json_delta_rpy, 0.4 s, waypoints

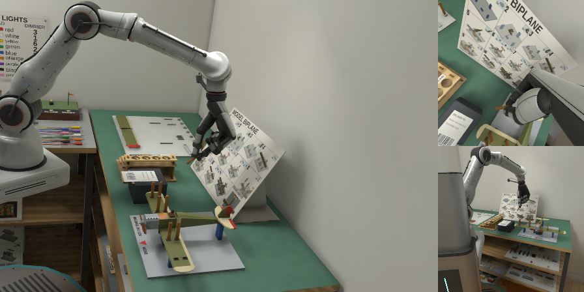R 455 -426 196, -49 18 -85, 72 -47 -51, 0, tips 22 55 176, 23 75 178, 9 64 89, -15 61 79, -31 60 72. Base. Camera -599 -1291 793, 74 56 -38, 64 -75 16

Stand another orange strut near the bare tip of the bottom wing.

{"arm": {"position": {"x": -83.8, "y": -70.8, "z": -0.3}, "rotation": {"roll": -9.6, "pitch": 4.9, "yaw": -23.7}, "thumb": {"thumb_x": 2.8, "thumb_y": 16.8, "thumb_z": -5.9}, "index": {"index_x": 2.9, "index_y": -17.0, "index_z": -6.4}, "middle": {"middle_x": 0.0, "middle_y": 0.0, "middle_z": -0.2}, "ring": {"ring_x": -0.3, "ring_y": 0.5, "ring_z": -0.7}, "little": {"little_x": 0.7, "little_y": -0.1, "little_z": 0.2}}}
